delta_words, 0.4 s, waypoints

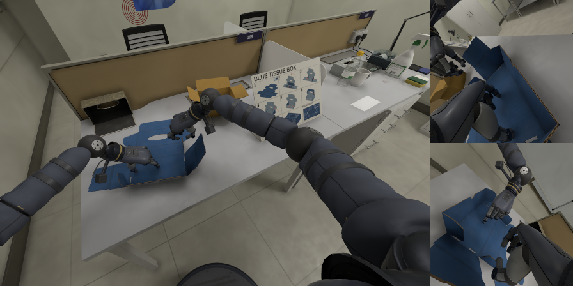R -134 507 483, -11 98 19, -97 -7 -21, 13, tips 17 25 107, 18 64 108, 7 43 74, -10 40 66, -22 39 60. L -279 591 394, -4 98 18, -97 1 -25, 50, tips 13 -2 124, 14 -91 126, 6 -44 73, -9 -41 65, -21 -39 58. Base. Head -12 48. Camera 606, 0 74 67, 100 0 0

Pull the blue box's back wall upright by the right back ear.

R left 11 down 34 away 39 tipaway 4 cw 2 tipright 8 close 10t500507500i501492500m500500500r500500500l500500500 L left 2 down 12 near 1 tipnear 1 open 2t502501500i501498500m500500499r500500500l500500499 B500500500 E499500
